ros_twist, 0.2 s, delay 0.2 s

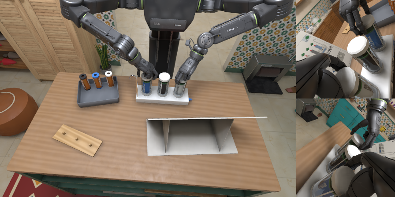R 425 -95 164, 0 -2 -100, 7 100 -2, 62, tips 13 2 105, 20 76 106, 5 76 105, -9 34 55, -18 33 50. L 421 84 163, -1 0 -100, -76 65 1, 61, tips 13 -2 104, 20 -76 105, 5 -76 105, -8 -34 56, -18 -33 50. Base. Camera 1013 -55 775, -59 -3 -80, -7 100 2

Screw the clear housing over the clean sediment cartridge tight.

right_twist: {linear: {x: -0.003, y: 0.001, z: 0.000}, angular: {x: -0.02, y: 0.03, z: 1.97}}
right_gripper: {position: 0.061}
right_thumb: {thumb_x: 0.000, thumb_y: 0.000, thumb_z: 0.000}
right_index: {index_x: 0.000, index_y: 0.000, index_z: 0.000}
right_middle: {middle_x: 0.000, middle_y: 0.000, middle_z: 0.000}
right_ring: {ring_x: 0.000, ring_y: 0.000, ring_z: 0.000}
right_little: {little_x: 0.000, little_y: 0.000, little_z: 0.000}
left_twist: {linear: {x: 0.000, y: -0.001, z: -0.002}, angular: {x: 0.00, y: 0.04, z: 2.01}}
left_gripper: {position: 0.062}
left_thumb: {thumb_x: 0.000, thumb_y: 0.000, thumb_z: 0.000}
left_index: {index_x: 0.000, index_y: 0.000, index_z: 0.000}
left_middle: {middle_x: 0.000, middle_y: 0.000, middle_z: 0.000}
left_ring: {ring_x: 0.000, ring_y: 0.000, ring_z: 0.000}
left_little: {little_x: 0.000, little_y: 0.000, little_z: 0.000}
cmd_vel: {linear: {x: 0.000, y: 0.000}, angular: {z: 0.00}}
